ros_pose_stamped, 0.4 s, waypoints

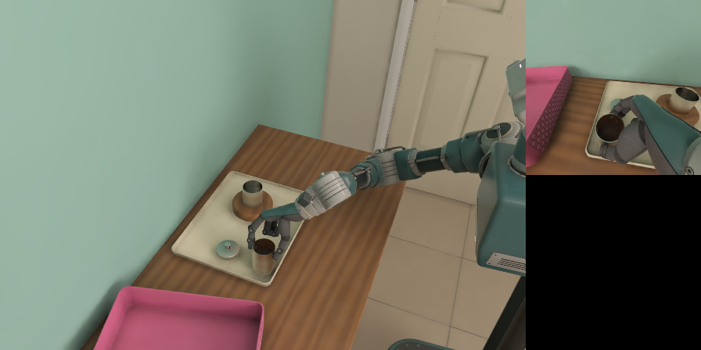R 568 117 70, 14 56 -82, 97 -26 -1, 50, tips 15 13 124, 24 79 125, 6 79 125, -10 40 63, -21 40 57. Base. Camera 326 916 1002, 23 -73 -64, -95 -31 1
pose: {position: {x: 0.5677, y: 0.1167, z: 0.0703}, orientation: {x: -0.758, y: -0.579, z: -0.237, w: 0.186}}
gripper: {position: 0.0504}
thumb: {thumb_x: 0.0152, thumb_y: 0.0135, thumb_z: 0.1244}
index: {index_x: 0.0236, index_y: 0.0789, index_z: 0.1253}
middle: {middle_x: 0.0059, middle_y: 0.0789, middle_z: 0.1250}
ring: {ring_x: -0.0097, ring_y: 0.0401, ring_z: 0.0632}
little: {little_x: -0.0211, little_y: 0.0395, little_z: 0.0566}
base: {forward: 0.0000, left: 0.0000, turn_left: 0.000}

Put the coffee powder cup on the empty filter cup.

pose: {position: {x: 0.5788, y: 0.0952, z: 0.1089}, orientation: {x: -0.769, y: -0.565, z: -0.237, w: 0.182}}
gripper: {position: 0.0351}
thumb: {thumb_x: 0.0162, thumb_y: 0.0314, thumb_z: 0.1214}
index: {index_x: 0.0227, index_y: 0.0680, index_z: 0.1239}
middle: {middle_x: 0.0062, middle_y: 0.0690, middle_z: 0.1231}
ring: {ring_x: -0.0097, ring_y: 0.0401, ring_z: 0.0597}
little: {little_x: -0.0209, little_y: 0.0399, little_z: 0.0534}
base: {forward: 0.0001, left: 0.0002, turn_left: 0.000}
